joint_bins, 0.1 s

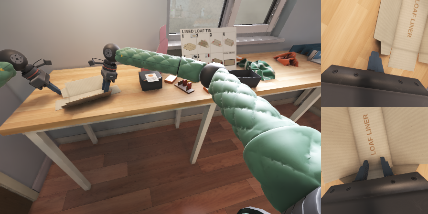R joints 85 20 -80 84 -79 79 -43, 827 124 16, -12 41 -91, 96 28 0, 35. L joints 68 54 -55 91 -87 88 -40, 859 361 21, 12 -41 -91, -96 -28 0, 0. Torso joints 494. Base. Camera 144 -19 413, 74 -20 -64, -26 -97 1

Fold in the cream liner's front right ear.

128 128 128 128 128 128 128 81 126 131 129 135 128 127 132 1 128 128 128 128
